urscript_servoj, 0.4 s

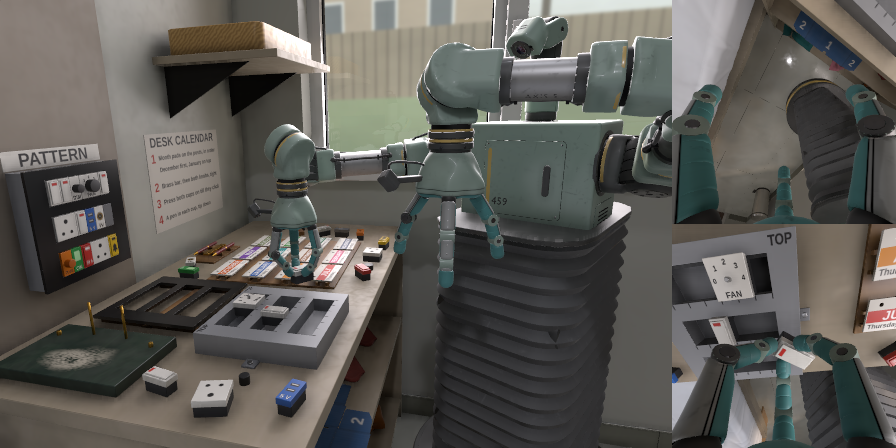R joints 83 50 -71 103 -139 131 12, 488 -284 99, 0 0 -100, -99 13 0, 21, tips 0 -17 146, 18 10 146, -16 8 147. L joints 112 20 -95 92 -106 112 -55, 490 55 198, 0 0 -100, 0 -100 0, 142, tips 0 82 147, 71 -41 147, -71 -41 147. Torso joints 246. Base. Camera 1016 361 398, -68 -69 -24, -70 71 -3
servoj([1.4515, 0.8757, -1.2406, 1.8040, -2.4243, 2.2893, 0.2052]) # right
rq_move(217) # right
set_thumb([0.000, -0.017, 0.146]) # right
set_index([0.018, 0.010, 0.146]) # right
set_middle([-0.016, 0.008, 0.147]) # right
servoj([1.9470, 0.3416, -1.6619, 1.6042, -1.8543, 1.9489, -0.9540]) # left
rq_move(0) # left
set_thumb([0.000, 0.082, 0.147]) # left
set_index([0.071, -0.041, 0.147]) # left
set_middle([-0.071, -0.041, 0.147]) # left
set_torso([0.246])
set_base([0.000, 0.000, 0.0000])

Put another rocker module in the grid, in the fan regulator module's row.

servoj([1.5382, 0.6054, -1.3053, 1.0930, -2.5048, 2.2211, 0.6106]) # right
rq_move(243) # right
set_thumb([0.000, -0.010, 0.143]) # right
set_index([0.007, 0.005, 0.141]) # right
set_middle([-0.003, 0.004, 0.141]) # right
servoj([1.9570, 0.3410, -1.6599, 1.6003, -1.8491, 1.9572, -0.9604]) # left
set_torso([0.241])
set_base([0.000, 0.000, 0.0005])
